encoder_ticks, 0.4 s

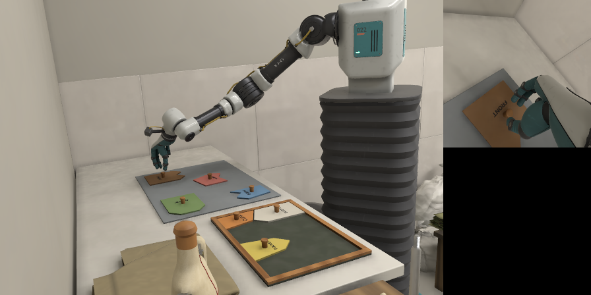R joints 5 51 56 14 -74 96, 265 -744 57, 0 0 -100, -37 -93 0, 29, tips 15 25 124, 24 69 125, 7 69 125, -10 40 66, -21 39 59. Torso joints 434. Base. Camera 1411 165 483, -85 -47 -25, -46 88 -8
2107,2624,2681,2211,1208,3142,29,15,25,124,24,69,125,7,69,125,-10,40,66,-21,39,59,434,0,0,2048

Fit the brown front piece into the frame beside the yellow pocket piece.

2140,2591,2615,2175,1256,3134,15,15,31,124,24,61,125,7,60,125,-10,40,66,-21,39,59,434,0,0,2048
